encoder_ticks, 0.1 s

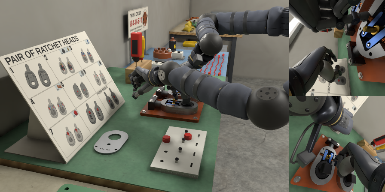R joints 83 40 -93 120 46 -99 105, 503 -160 48, -2 -3 -100, 89 -45 0, 0, tips 22 44 80, 18 48 125, 6 44 74, -10 41 66, -22 38 59. L joints 66 5 -74 68 62 -26 -46, 663 -171 60, 68 -25 -69, 10 96 -26, 5, tips 18 -33 106, 18 -62 108, 7 -44 74, -10 -40 66, -22 -39 59. Torso joints 681. Base. Camera 681 778 422, -6 -93 -37, -100 6 0
2992,2500,989,3408,2577,927,3240,0,22,44,80,18,48,125,6,44,74,-10,41,66,-22,38,59,2802,2106,1203,2817,2752,1754,1520,5,18,-33,106,18,-62,108,7,-44,74,-10,-40,66,-22,-39,59,681,0,0,2048

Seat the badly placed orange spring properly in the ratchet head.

2990,2502,995,3397,2593,936,3228,0,22,44,80,17,48,125,6,44,74,-10,40,67,-22,39,59,2802,2106,1203,2817,2752,1754,1520,5,18,-32,107,18,-62,108,7,-44,74,-10,-40,66,-22,-39,59,681,0,0,2048
